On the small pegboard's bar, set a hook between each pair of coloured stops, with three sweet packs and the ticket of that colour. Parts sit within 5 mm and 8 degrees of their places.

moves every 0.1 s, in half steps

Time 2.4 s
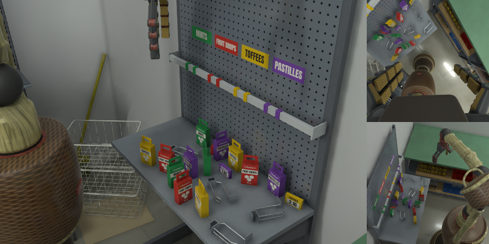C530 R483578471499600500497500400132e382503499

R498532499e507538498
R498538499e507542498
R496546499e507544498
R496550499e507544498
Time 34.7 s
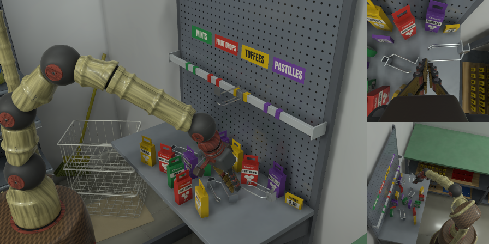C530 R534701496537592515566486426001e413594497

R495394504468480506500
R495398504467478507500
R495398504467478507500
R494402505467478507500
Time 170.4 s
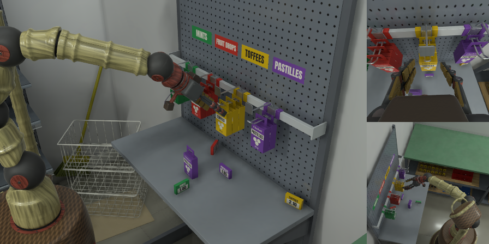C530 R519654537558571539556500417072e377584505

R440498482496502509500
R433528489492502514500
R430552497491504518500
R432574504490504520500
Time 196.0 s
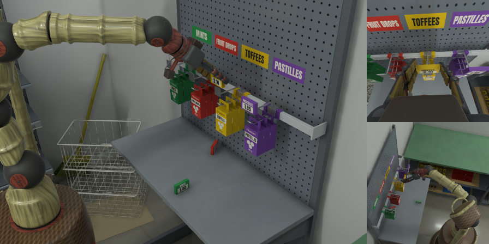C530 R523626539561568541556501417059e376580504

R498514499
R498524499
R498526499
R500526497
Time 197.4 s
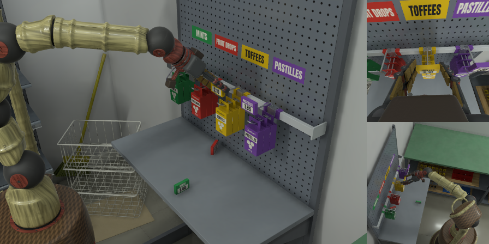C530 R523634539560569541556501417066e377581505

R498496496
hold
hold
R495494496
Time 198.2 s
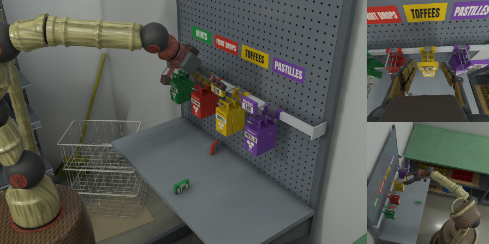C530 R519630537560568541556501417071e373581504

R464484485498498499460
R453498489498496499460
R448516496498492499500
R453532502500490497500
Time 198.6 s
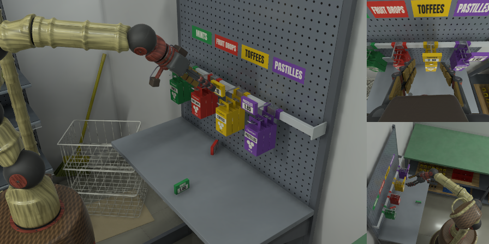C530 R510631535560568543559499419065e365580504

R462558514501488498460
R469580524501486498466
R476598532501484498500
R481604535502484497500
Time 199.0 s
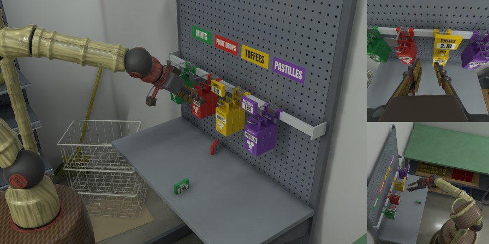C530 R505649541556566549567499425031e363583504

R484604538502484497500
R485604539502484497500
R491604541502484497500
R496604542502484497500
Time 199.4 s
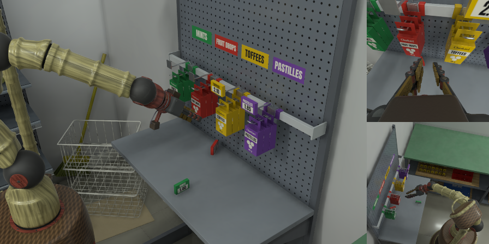C530 R503671550552564556574498433027e369587504

R502602544501484498500e564524506
R508602546500484500500e577526508
R519600547497482500500e590528513
R527596551496480502500e601536516
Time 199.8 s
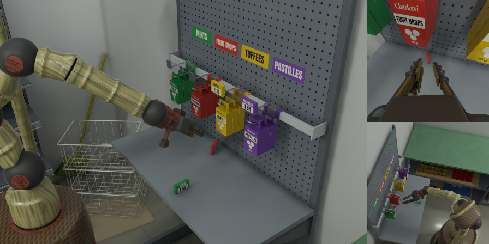C530 R506693560545565561582497443027e383592506

R539588552496480505500
R546582552496480505500
R549568547495482506500
R545554539495484506500
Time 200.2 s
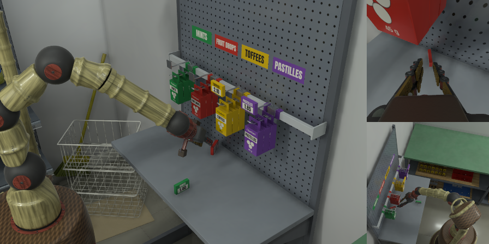C530 R515710570533569564589500455027e405600510

R537534528496488505500
R524520518498492503500
R511506508
hold
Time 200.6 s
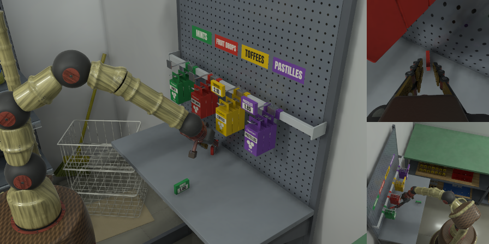C530 R520714574528571565591501459027e415605513

hold
hold
hold
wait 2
R498494499
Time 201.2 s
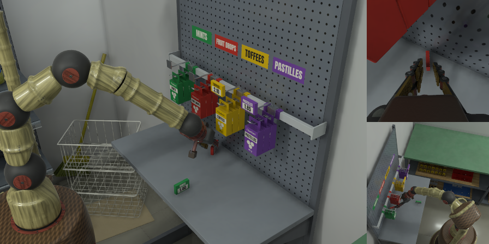C530 R520714574528571565591501459027e415605513

hold
hold
hold
R502506507
R508518516
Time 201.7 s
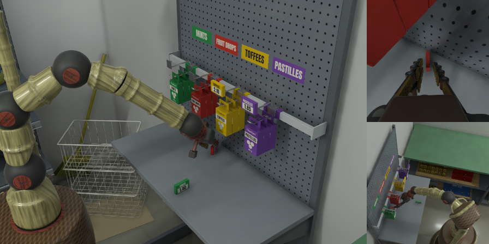C530 R520715575528571565591501459027e416605513

R511528526
R511528526500500500481
R509522522
R505516516
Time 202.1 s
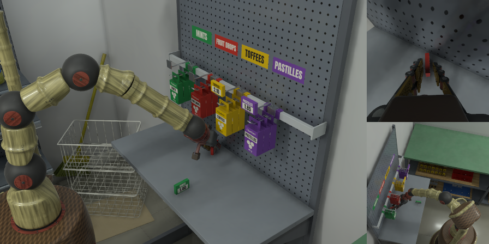C530 R523721580528571565591501459027e420609516

R503508510
hold
hold
hold
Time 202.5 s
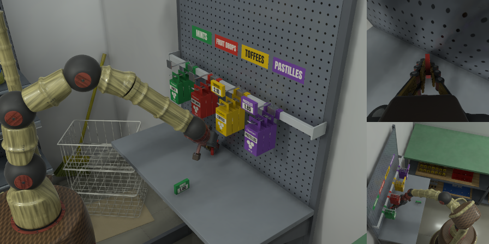C530 R523722581528571565591501459012e421610517

hold
R494486491501500498496
R490476483
R485472476500500500500
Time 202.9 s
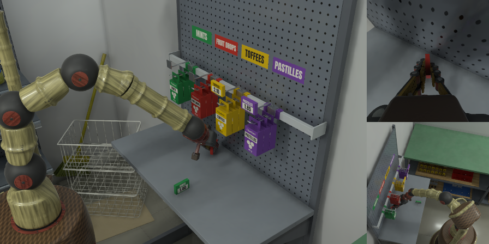C530 R522719579529570565591500459012e420609516

R479478474499504504500
R467484465500510510500
R453484452499516514500
R434484438498522519500
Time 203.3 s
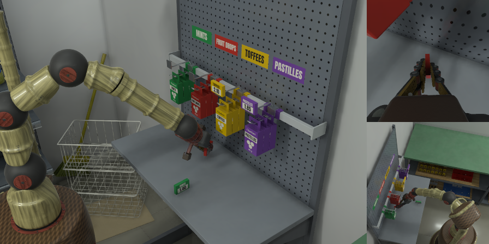C530 R515717571529573562587507452011e413604513

R423484429499528522500
R418486423499532524500
R418486423499532524500
R423482426497532523500
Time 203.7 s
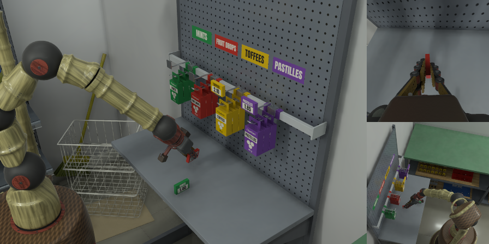C530 R499714556530577555572519434011e398596508

R426478432496532522500
R435468440497534520500
R443460449495534519500
R453448459494536518500
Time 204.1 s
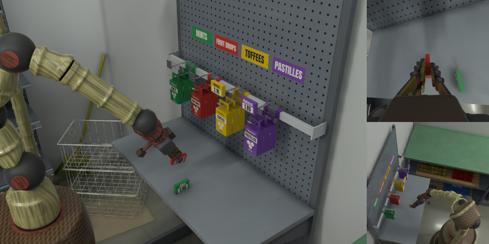C530 R486707544532583546551526418011e382588505

R463440467494536515500
R471430475493536512500
R478424483493536512500
R486418492493536510500
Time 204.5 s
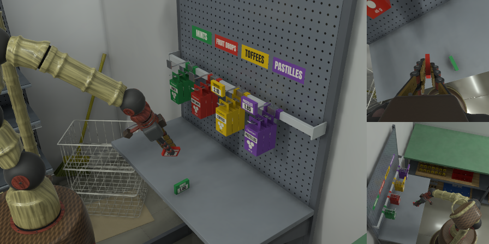C530 R480694540535588533526525407011e367583504

R492416497491536508500
R498408503491536506500
R502402507492536504500
R506394512492538501500
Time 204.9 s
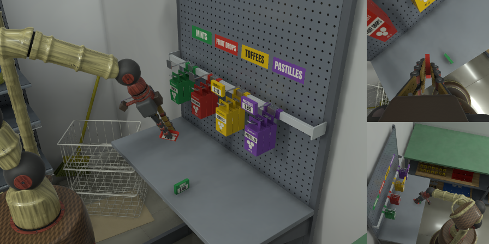C530 R480675540538591518500519402011e358580502

R511390516493538500500
R515386519491538498500
R517388523491538496500
R521392526490538493500
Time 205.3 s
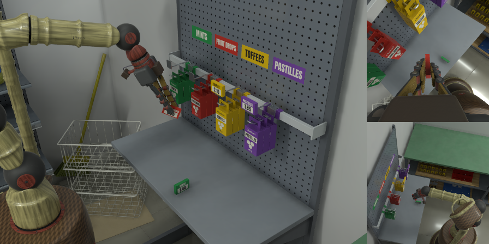C530 R484653545543590500474512404011e359579501

R519396527490538493500
R520400530490536493500
R521408531492536491500
R523418533490536490500
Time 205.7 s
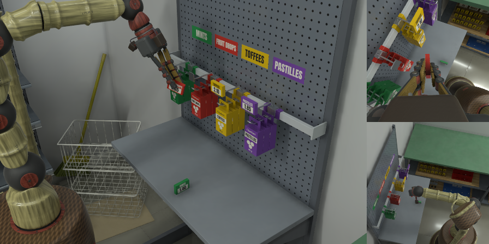C530 R488633551545587482450508414011e368578506

R523428535488536489500
R525440539487536488500
R527452543487536488500
R528470546484534488500
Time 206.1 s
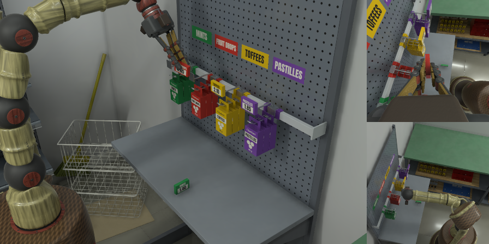C530 R494622560545581463430506428011e381579517

R530488550483532490500
R528508549483528492500
R526520545485524494500
R517522533488516493500
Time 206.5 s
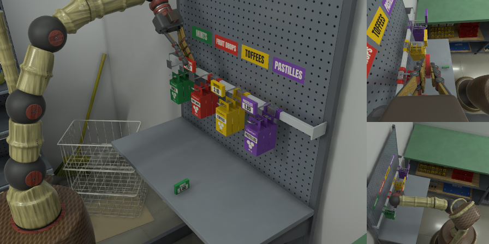C530 R500624570541573445418503443011e396585533

R510516520491510496500
R502506507
hold
R498500499
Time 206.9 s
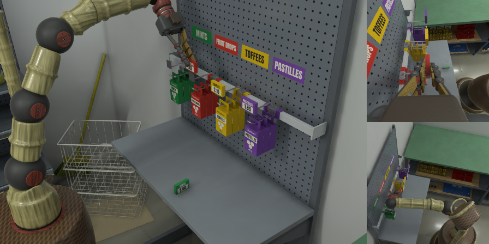C530 R501625572540571442417502445011e399588538

hold
hold
hold
R497504498
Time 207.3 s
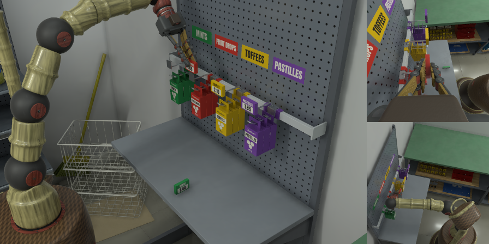C530 R501626573540571442417502445011e399588538

R497512498
R497520498
R498522499502500501500
R500524500
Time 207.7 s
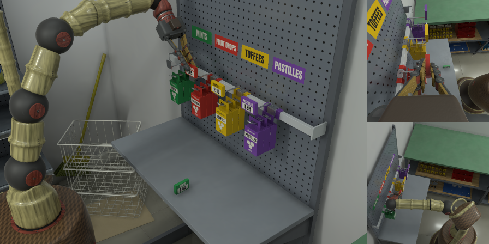C530 R501630573540571442417502445011e399588538

R498520499
R498512499
hold
hold
R500496497501500498511
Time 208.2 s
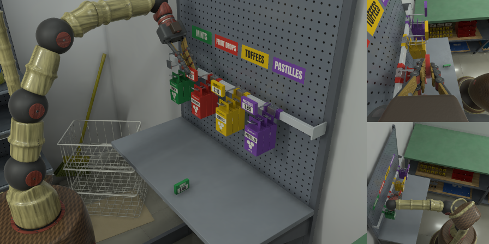C530 R501633573540572443417502445011e399588538

hold
hold
R498496499500500500500
hold
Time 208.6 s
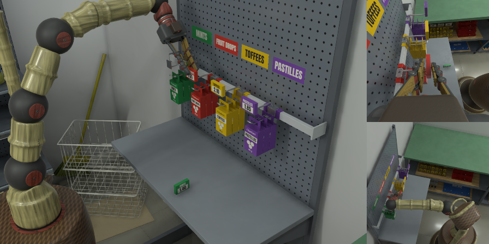C530 R502633573540572443417502445022e399588538

hold
R494494498
R491486506
R486476515
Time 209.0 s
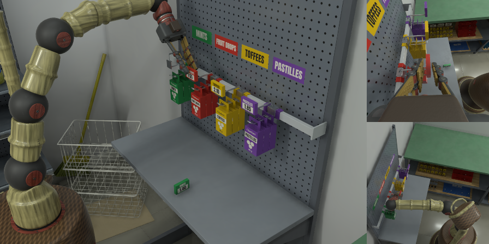C530 R501632574540572443417502445023e399588538

R483470520
R482472517500500500540
R480478513500500500540
R479484511501500498540
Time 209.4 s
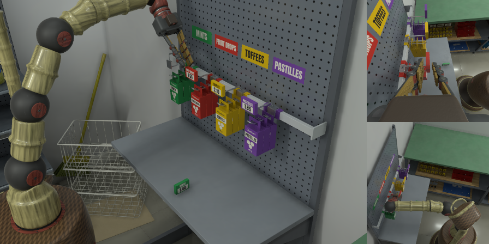C530 R497627578540572443417502445025e399589540

R469490511502500497540
R459494511504502498540
R447504507504502498538
R440516502506502499500
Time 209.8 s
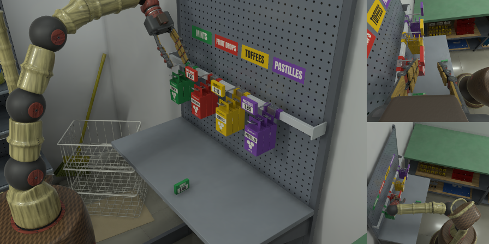C530 R489628580541572444416505446058e394587539

R435540486505502504500
R435560470505502506500
R440576457504502508500
R447582450504502508500
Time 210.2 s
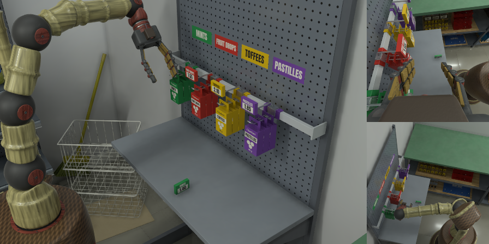C530 R476641574538575446416504446074e386583530

R464586445503500510500
R478588443503498510500
R492590441504498508500e493492477
R500592440504498505500
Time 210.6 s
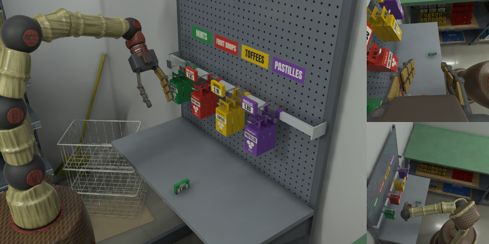C530 R473660562534578447416500445074e381582523

R507590438505498504500
R512592438505496504500
R516588439503494502500
R519588439503494502500
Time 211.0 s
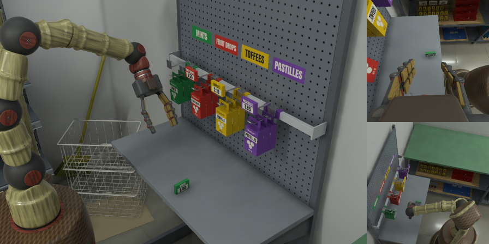C530 R476680550534580450418499443074e381582519

R520588440
R523588440502496501500
R526588442502494501500
R528584443502494501500
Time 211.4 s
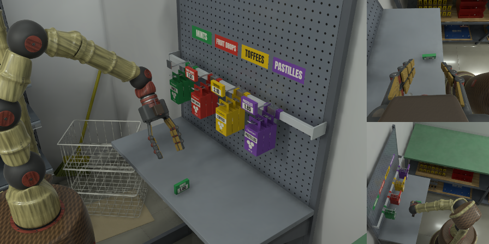C530 R481699538534581452420499441074e386584519

R525574447503494500500
R521562456503494500500
R514544468
R510526480
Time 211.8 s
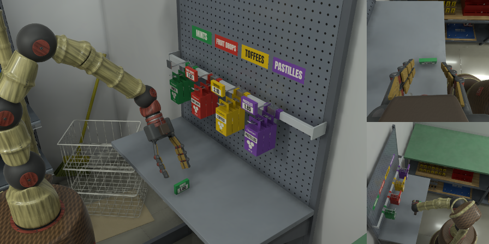C530 R486711530535582454421499438074e392587520

R504510488
hold
R498496499
hold
R500498497
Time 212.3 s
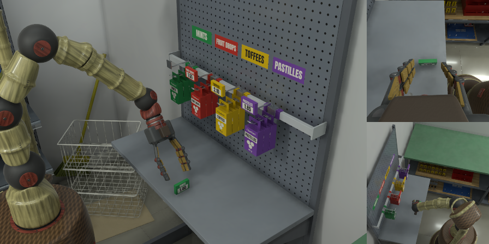C530 R486712529535582454421499438074e393588520

R504508491
R509522484
R514534478
R515536476500500500481
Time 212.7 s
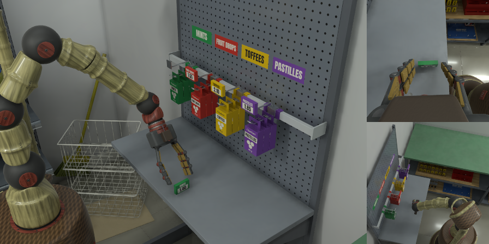C530 R488717526535582454421499438074e396589521

R513532480
R509522484
R503512490
hold
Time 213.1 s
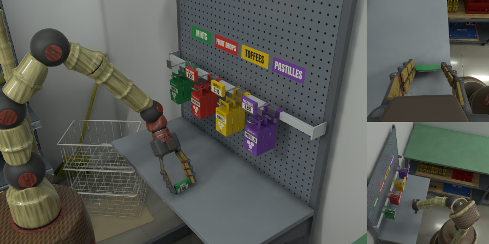C530 R491722523535582454421499438074e400591521

hold
hold
hold
hold
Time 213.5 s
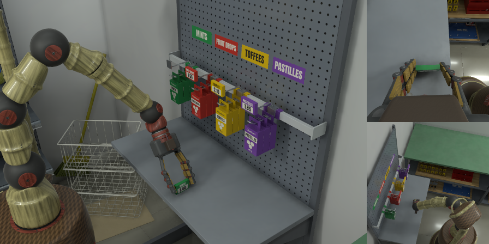C530 R490723523535582454421499438062e400591521

hold
hold
R497484500
R495470504500500500494
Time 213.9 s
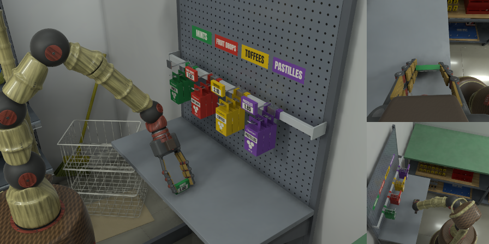C530 R490722523535582454421499438059e400591521

R491460508500498500500
R489458512502494501500
R488446519502486501500
R484430528501478498500
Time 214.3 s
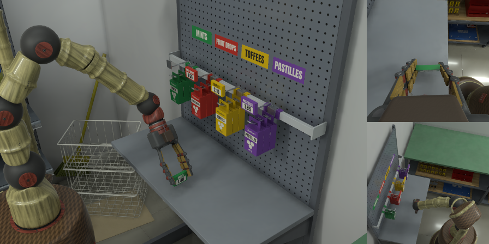C530 R489713526537582457425499434059e393588519

R478412536501470498500
R473402542501464498500
R475398546500462500500
R477398553500462500500
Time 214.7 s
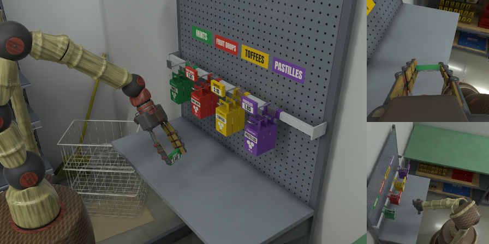C530 R484695535547582467443500418059e376582511

R480400555502462501500
R481400558503462502500
R482402560503462502500
R484402564503462502500
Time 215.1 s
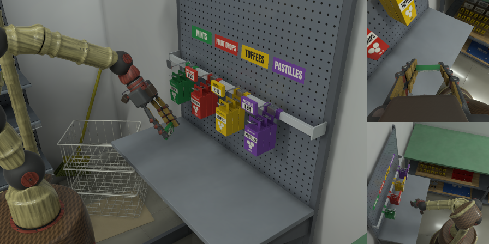C530 R480675547553583482467501406059e364579503

R486402565503462502500
R486404568504460501500
R486404568503460500500
R486404568504462498500
